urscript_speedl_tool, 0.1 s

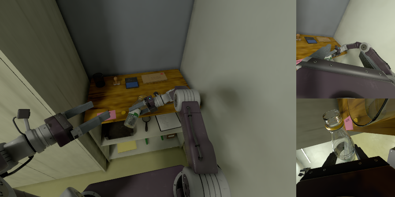R -90 633 484, -91 33 -24, 31 94 11, 60. L -183 363 287, 67 16 72, 73 -29 -62, 110. Camera 1517, 0 73 69, 100 0 0

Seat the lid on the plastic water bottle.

speedl(in_tool([0.004, 0.020, 0.007, -0.15, 0.06, -0.18]), a=5) # right
rq_move(137) # right
speedl(in_tool([-0.003, -0.071, 0.032, 0.11, -0.04, 0.04]), a=5) # left
rq_move(0) # left
